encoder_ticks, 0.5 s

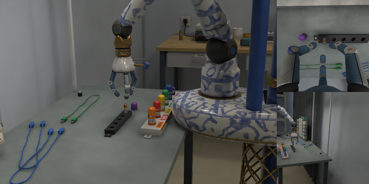R joints -52 24 -47 125 25 42 -72, 416 62 95, 0 -2 -100, 51 86 -2, 40, tips 0 -28 147, 24 14 146, -24 14 146. Torso joints 508. Base. Camera -12 1344 489, 27 -92 -28, -96 -27 -2
1461,2318,1508,3469,2330,2521,1228,40,0,-28,147,24,14,146,-24,14,146,508,0,0,2048

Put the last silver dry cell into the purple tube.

1492,2345,1544,3473,2370,2488,1199,40,0,-28,147,24,14,146,-25,14,146,508,0,0,2048
